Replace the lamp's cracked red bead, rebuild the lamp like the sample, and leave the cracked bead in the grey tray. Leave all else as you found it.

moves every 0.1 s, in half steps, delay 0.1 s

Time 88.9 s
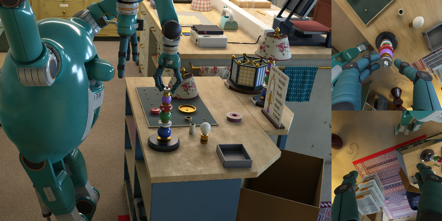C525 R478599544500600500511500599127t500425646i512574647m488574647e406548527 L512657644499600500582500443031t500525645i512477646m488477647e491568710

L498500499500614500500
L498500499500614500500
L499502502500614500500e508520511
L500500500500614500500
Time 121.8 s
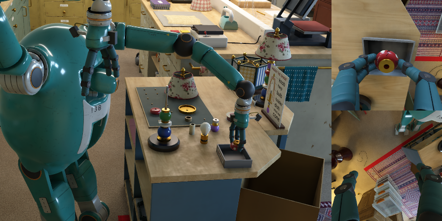C525 R464600510500600500534500594127t500425646i512574647m488574647e390547511 L584705621500600500513500401045t500532646i512470647m488470646e527617661

L498540498
L500530500
L500518500
hold
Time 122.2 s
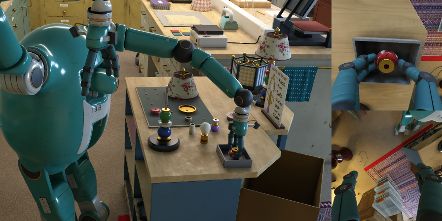C525 R464600510500600500534500594127t500425646i512574647m488574647e390547511 L583713620500600500512500401045t500532646i512470647m488470646e527623659

hold
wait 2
L500502502
L500506500
L500508500
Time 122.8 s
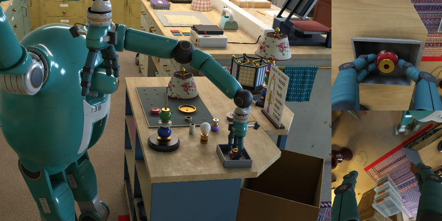C525 R464600510500600500534500594127t500425646i512574647m488574647e390547511 L583713621500600500512500401045t500532646i512470647m488470646e526624658

L498508500
L500508500
L500508500
L500506498
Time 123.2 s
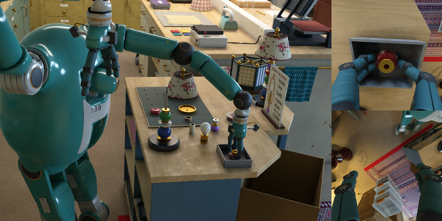C525 R464600510500600500534500594127t500425646i512574647m488574647e390547511 L583715621500600500512500401045t500532646i512470647m488470646e526625658

L500500500
hold
hold
hold
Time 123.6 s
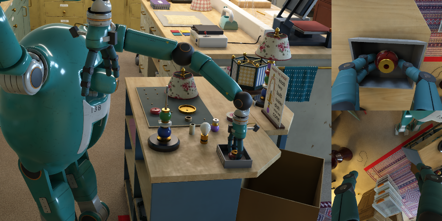C525 R464600510500600500534500594127t500425646i512574647m488574647e390547511 L583715620500600500512500401045t500532646i512470647m488470646e526625658

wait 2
Lt500491499i500507499m500507499
Lt500499500i500501500m500501500
Lt500501500i500499500m500499500
Lt500502500i500497500m500497500
Lt500503500i500496500m500496500
Lt500505500i500494500m500495500
hold
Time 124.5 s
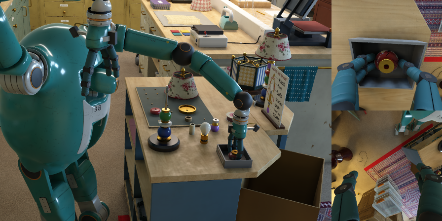C525 R464600510500600500534500594127t500425646i512574647m488574647e390547511 L583715621500600500512500401052t500536646i512467647m488467647e526625658

Lt500501500i500497500m500497500
L498496500
L498486500
L500470500
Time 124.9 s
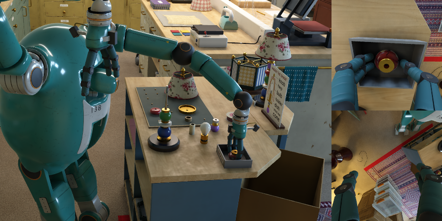C525 R464600510500600500534500594127t500425646i512574647m488574647e390547511 L583714621500600500512500401058t500538646i512463647m488464647e526624659

L500452500
L498434502
L489418504
L476408507
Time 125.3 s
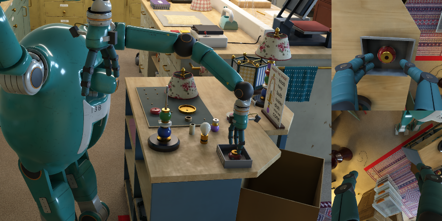C525 R464600510500600500534500594127t500425646i512574647m488574647e390547511 L583703621501600500512500401058t500538646i512463647m488463647e527617662

L467398510
L459392512500500502500
L457390511
L457390511
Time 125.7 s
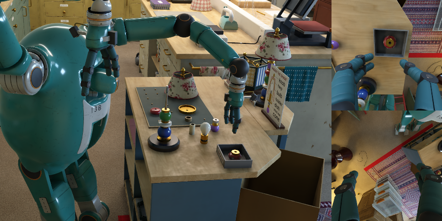C525 R464600510500600500534500594127t500425646i512574647m488574647e390547511 L575680623501600500512500401058t500538646i512463647m488463647e526601673

L457390511e473430539
L456390513e472434535
L459392512e471444533
L463404511e474456527
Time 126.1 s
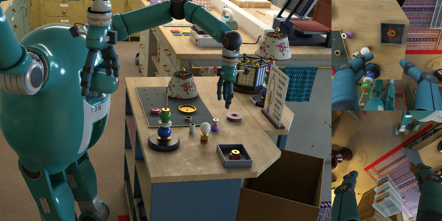C525 R464600510500600500534500594127t500425646i512574647m488574647e390547511 L566656626501600500512500401058t500538646i512463647m488463647e520585683

L472424508500500502500e479466520
L480454506e487480514
L487484503
L494500501
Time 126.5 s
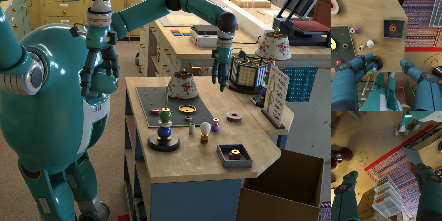C525 R464600510500600500534500594127t500425646i512574647m488574647e390547511 L560642628500600500512500401058t500538646i512463647m488463647e515578688

hold
hold
hold
B499501503
B495507513
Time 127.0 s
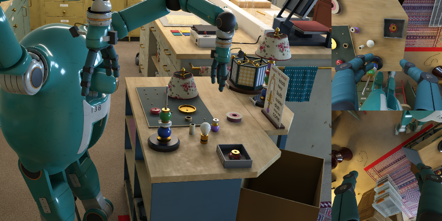C525 R464600510500600500534500594127t500425646i512574647m488574647e390547511 L560643628500600500512500401058t500538646i512463647m488463647e515578688

L500500502 B490515528
B484522543
B481527552
B480528553
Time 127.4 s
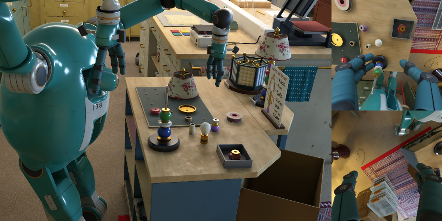C525 R470600519499600501527499596127t500425646i512574647m488574647e396547515 L556643644500600500519500402058t500538646i512463647m488463647e507578702

B482525548
B486518537
B492510522
hold
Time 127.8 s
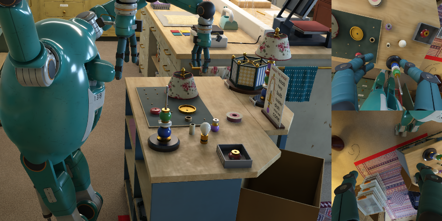C525 R478599543499600500512500599127t500425646i512574647m488574647e406547526 L544643679500600499534499406058t500538646i512463647m488463647e487578728

hold
hold
hold
hold
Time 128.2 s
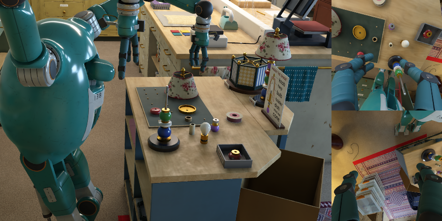C525 R479600542499600500512500599127t500425646i512574647m488574647e406547526 L544643679500600500534500406058t500538646i512463647m488463647e487578728

hold
hold
hold
L496492503500506500500t500503499i500497499m500497500
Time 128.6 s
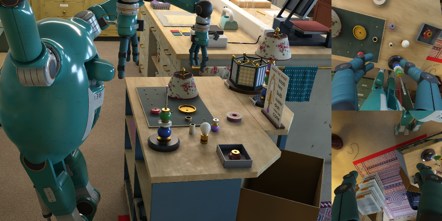C525 R479600542500600500512500599127t500425646i512574647m488574647e406547526 L544643679500600500534500406058t500538646i512463647m488463647e487578728

L492486507500510500500
L482504516500514500500i500498500m500497500
L471532524500518500500t500501500i500499500
L458558538500524500500
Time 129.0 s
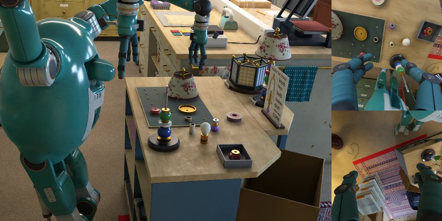C525 R479599542500600500512500599127t500425646i512574647m488574647e406547526 L542642681500600500528500404063t500541645i512461646m488461647e486578730

L447574548500528500500
L440584554500532500500
L438586553500534500500
L438588553500532500500e458526547
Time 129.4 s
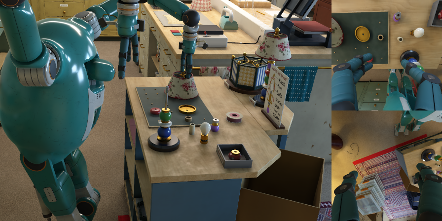C525 R479600542500600500512500599127t500425646i512574647m488574647e406547526 L530659692500600500504500400064t500541645i512460646m488460647e476585744

L438588553499532502500e458524542
L438586553499534502500e457524540
L437586555500534500500e460524534
L437586555500532500500
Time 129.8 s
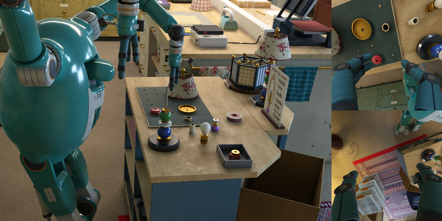C525 R479600542499600500512500599127t500425646i512574647m488574647e406547526 L518676702500600500482500402064t500541645i512460646m488460647e469589751

L438588553500532500500
L444580549500530500500
L448572544500528500500
L465558528500522500500
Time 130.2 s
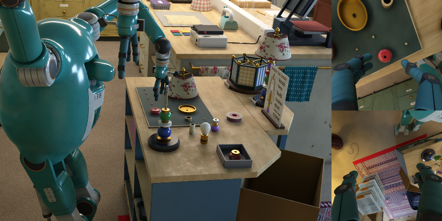C525 R479599542500600500512500599127t500425646i512574647m488574647e406548526 L505695713500600500459500409064t500541645i512460646m488460647e462594757

L485540513500514500500
L496520505
L499506502
hold
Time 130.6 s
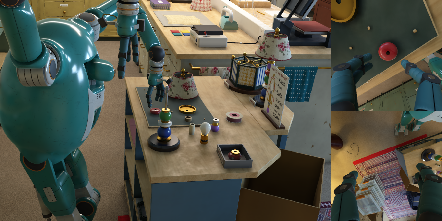C525 R479600542500600500512500599127t500425646i512574647m488574647e406548526 L500704717500600500449500414064t500541645i512460646m488460647e461597758

hold
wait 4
L501500498
hold
hold
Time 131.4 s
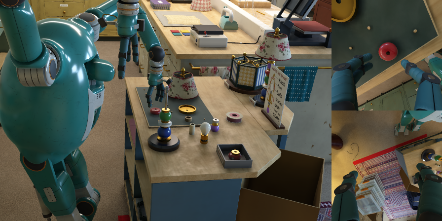C525 R479600542500600500512500599127t500425646i512574647m488574647e406547526 L500704717500600500449500414064t500541645i512460646m488460647e461597758

hold
L508500493
L513506486
L512524488
L504540495
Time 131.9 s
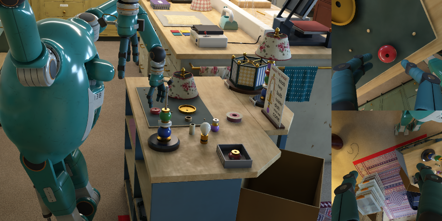C525 R479599542500600500512500599127t500425646i512574647m488574647e406547526 L502705716500600500449500414064t500541645i512460646m488460647e463597757

L500544500
L499536502t500496500i500504500m500504500e524514487
L500522500t500495500i500505500m500505500e515506492
Lt500495500i500505500m500505500
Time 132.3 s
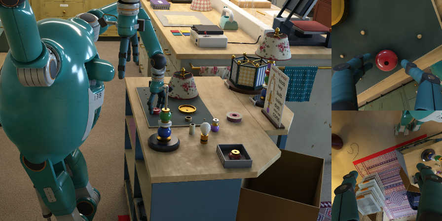C525 R479599542500600500512500599127t500425646i512574647m488574647e406547526 L502713715499600500449500414063t500540645i512461646m488461647e468601755

Lt500495500i500505500m500505500
Lt500495500i500505500m500505500
Lt500495500i500505500m500505500
Lt500495500i500505500m500505500
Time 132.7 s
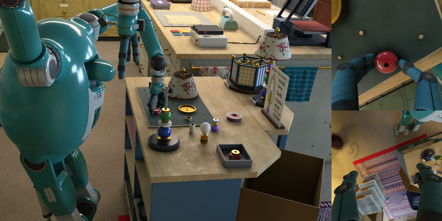C525 R479600542500600500512500599127t500425646i512574647m488574647e406547526 L503714715500600500449500414051t500534645i512467646m488467647e469601755

Lt500499500i500501500m500501500
Lt500495499i500503499m500504499
Lt500489497i500507498m500508498
Lt500486497i500510498m500511498
hold
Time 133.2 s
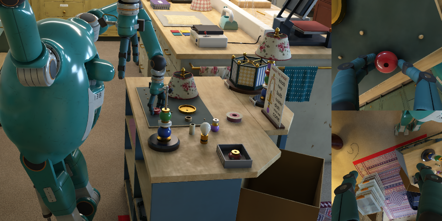C525 R479600542499600500512500599127t500425646i512574647m488574647e406547526 L503714715500600500449500414047t500532645i512469646m488469646e469601755

Lt500486497i500510498m500511498
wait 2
L500480500500506500500
L501458498500512500500
L501440483500516500500
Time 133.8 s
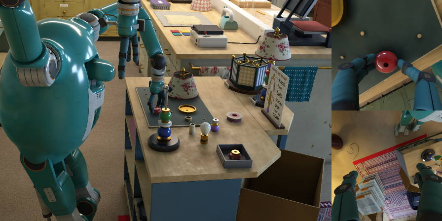C525 R479600542499600500512500599127t500425646i512574647m488574647e406547526 L503711715500600500447500415046t500532645i512469646m488469647e468601755

L504430467502522501500
L508422444500526500500
L510418427500530500500
L511414419500532500500e527470475
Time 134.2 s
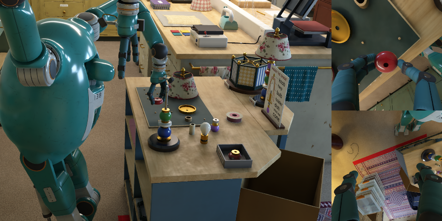C525 R479600542499600500512500599127t500425646i512574647m488574647e406547526 L504695706500600500433500426046t500532645i512469646m488469647e465595755

L511414419500530500500e532466469
L511416419499530502500
L511416419499530502500
L510416421500530500500
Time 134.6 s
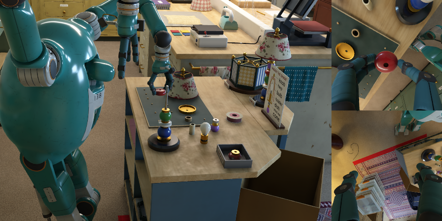C525 R479599542500600500512500599127t500425646i512574647m488574647e406548526 L506677688500600500418500443046t500532645i512469646m488469647e472588749

L513414420500530500500
L513414420499530502500e535462448
L511416419499530502500e533460443
L510424417500530500500e535466439
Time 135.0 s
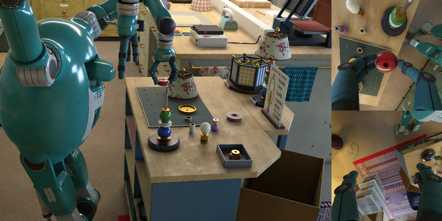C525 R479600542499600500512500599127t500425646i512574647m488574647e406547526 L508658671500600500407500464046t500532645i512469646m488469647e479581740

L509438418500528500500e536470433
L511458430500524500500
L509478447500518500500
L505500471500512500500
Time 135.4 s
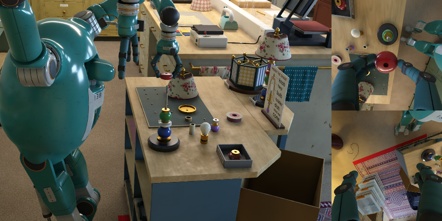C525 R479600542499600500512500599127t500425646i512574647m488574647e406547526 L510646654500600501401500484046t500532645i512469646m488469647e488574724

L501516489498508499500
L501514498
L500506500
hold
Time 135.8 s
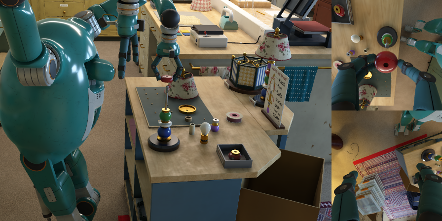C525 R479599542500600500512500599127t500425646i512574647m488574647e406547526 L511648652500600500401500487046t500532645i512469646m488469647e489575723

hold
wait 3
L500502485
L504502469
L504502462
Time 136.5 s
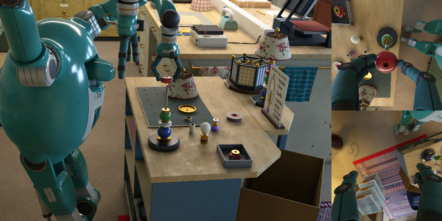C525 R479599542500600500512500599127t500425646i512574647m488574647e406547526 L511649650500600500401500487046t500532645i512469646m488469647e490575722

L503504464
L501502478
L501500494
hold
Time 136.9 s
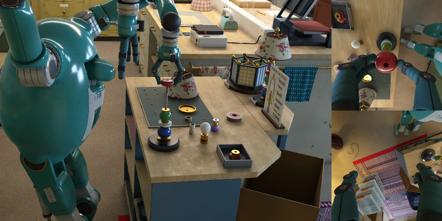C525 R479600542499600500512500599127t500425646i512574647m488574647e406547526 L511649644500600500401500487046t500532645i512469646m488469647e493576716

hold
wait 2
L500502500
L500506500
L500510500
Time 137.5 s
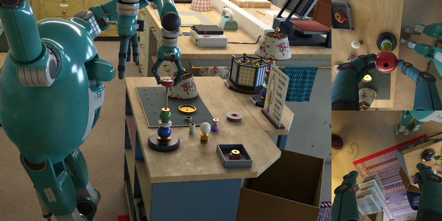C525 R479600542500600500512500599127t500425646i512574647m488574647e406547526 L511649644500600500401500487046t500532645i512469646m488469647e493576716

L500510500
L500508500
L500508500
L500508500
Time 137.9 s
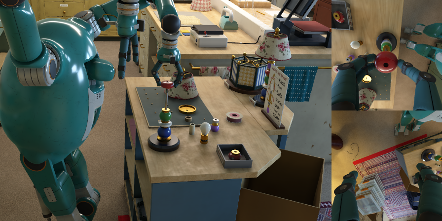C525 R479600542499600500512500599127t500425646i512574647m488574647e406547526 L511651644500600500401500487046t500532645i512469646m488469647e494577716

hold
hold
hold
L500516500e502500496
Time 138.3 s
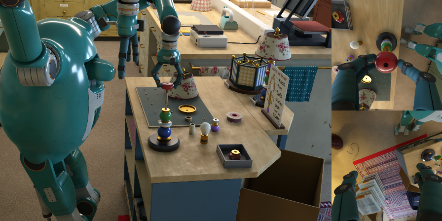C525 R479600542500600500512500599127t500425646i512574647m488574647e406547526 L511653644500600500401500487046t500532645i512469646m488469647e494577715

L500536500
L500560500
L500574500
L499576502
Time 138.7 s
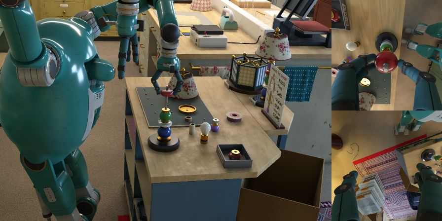C525 R479600542500600500512500599127t500425646i512574647m488574647e406547526 L511662644500600500401500487046t500532645i512469646m488469647e495580714

L500566500
L500546500e510518489
L500526500
L500510500
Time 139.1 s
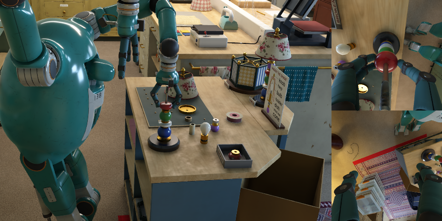C525 R479599542500600500512500599127t500425646i512574647m488574647e406547526 L511675644500600500401500487046t500532645i512469646m488469647e499587713

hold
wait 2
Lt500493499i500505499m500506499
Lt500499500i500501500m500501500
Lt500501500i500498500m500498500
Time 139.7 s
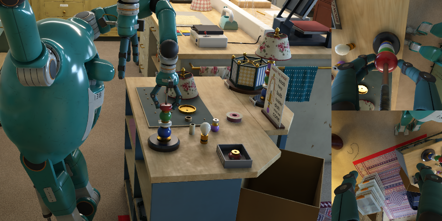C525 R479600542500600500512500599127t500425646i512574647m488574647e406547526 L511675644500600500401500487046t500532645i512469646m488469647e499587712

Lt500502500i500497500m500497500
Lt500503500i500496500m500496500
Lt500503500
Lt500503500
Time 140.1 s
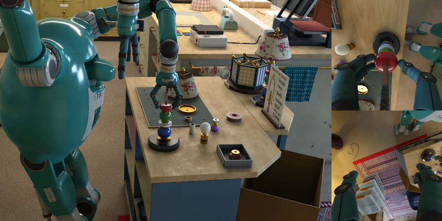C525 R479600542500600500512500599127t500425646i512574647m488574647e406547526 L511675644500600500401500487053t500535646i512466646m488465647e499587712

hold
L500494500i500499500
L500480500
L500460500
L500440500
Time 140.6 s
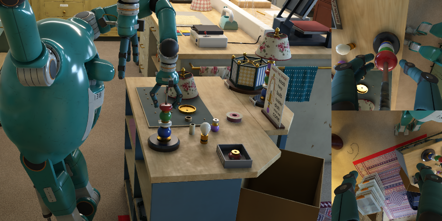C525 R479600542499600500512500599127t500425646i512574647m488574647e406547526 L511673644500600500401500487056t500537646i512464646m488464647e499586713

L500426500
L500424500
L500424500e480462504
L500422500
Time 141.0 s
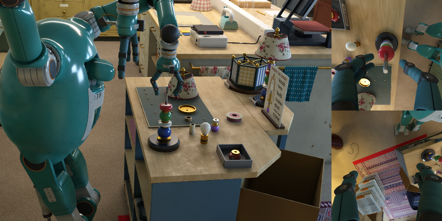C525 R479600542500600500512500599127t500425646i512574647m488574647e406547526 L511659644500600500401500487056t500537646i512464646m488464647e495580715

L509428495
L519444491
L528464487
L532484484
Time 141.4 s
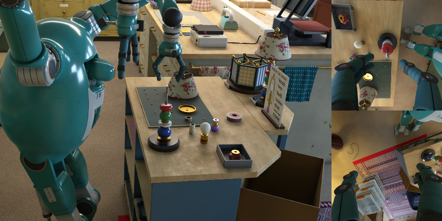C525 R479600542499600500512500599127t500425646i512574647m488574647e406547526 L513644643500600500401500487056t500537646i512464646m488464647e492574715

L526496486
hold
hold
hold
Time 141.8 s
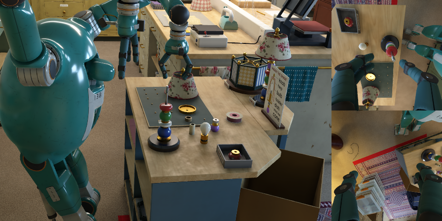C525 R479600542499600500512500599127t500425646i512574647m488574647e406547526 L518642641500600500401500487056t500537646i512464646m488464647e494574711

hold
B500499499
B503495491
B508487476
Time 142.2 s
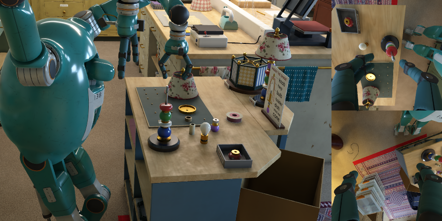C525 R479599542499600500512500599127t500425646i512574647m488574647e406547526 L518642640500600500401500488056t500537646i512464646m488464647e494574711

B513479460
B517473449
B518471446
B516473449
